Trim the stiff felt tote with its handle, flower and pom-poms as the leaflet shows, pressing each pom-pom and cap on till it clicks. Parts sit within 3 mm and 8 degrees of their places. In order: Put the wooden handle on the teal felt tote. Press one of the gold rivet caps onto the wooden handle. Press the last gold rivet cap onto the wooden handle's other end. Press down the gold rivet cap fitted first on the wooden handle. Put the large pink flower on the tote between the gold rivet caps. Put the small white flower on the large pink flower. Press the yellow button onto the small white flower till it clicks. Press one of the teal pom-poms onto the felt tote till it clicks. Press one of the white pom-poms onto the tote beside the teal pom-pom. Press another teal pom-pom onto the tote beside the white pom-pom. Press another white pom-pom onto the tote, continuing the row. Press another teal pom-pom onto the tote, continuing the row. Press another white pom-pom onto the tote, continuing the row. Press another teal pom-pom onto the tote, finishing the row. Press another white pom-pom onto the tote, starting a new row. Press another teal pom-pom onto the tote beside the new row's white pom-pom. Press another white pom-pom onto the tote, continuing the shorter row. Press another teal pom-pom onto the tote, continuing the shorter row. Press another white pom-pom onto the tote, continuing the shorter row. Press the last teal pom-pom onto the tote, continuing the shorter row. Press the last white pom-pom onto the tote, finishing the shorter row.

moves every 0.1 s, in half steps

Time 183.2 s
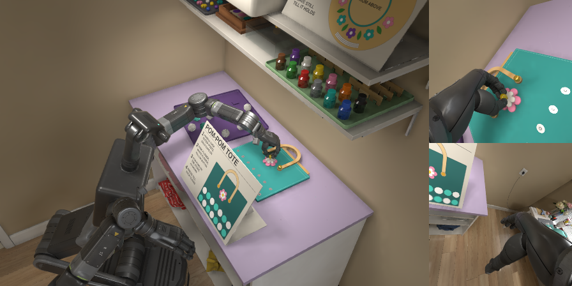C543 R461755405500600501600500495096t515488623i521606624m504606625r487607622l472604602e387750364 L556803551500600500400500493006t516463624i524442625m507444625r490457556l478458551e475768604

L499532501
L497526503
L497524503
hold
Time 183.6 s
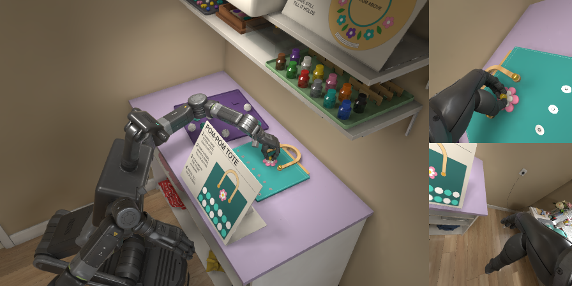C543 R461755405500600501600500495096t515488623i521606624m504606625r487607622l472604602e387750364 L556805551502600500400502493005t516463623i524442625m507444625r490457556l478458551e474770604

hold
Lt502480492m499510495
hold
L497514503
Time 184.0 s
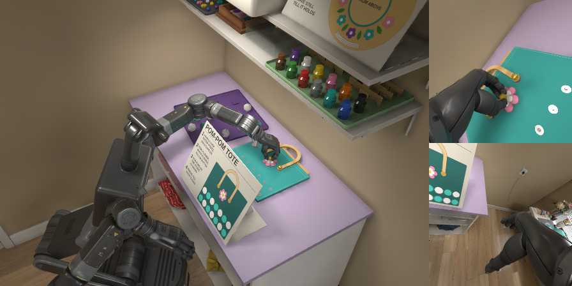C543 R461755404500600501600500495096t515488623i521606624m504606625r487607622l472604602e387750364 L556805551501600499400501493005t516463623i524442625m506444624r490457556l478458551e474770604

L497504503
L499494501
L499488501
L499484501
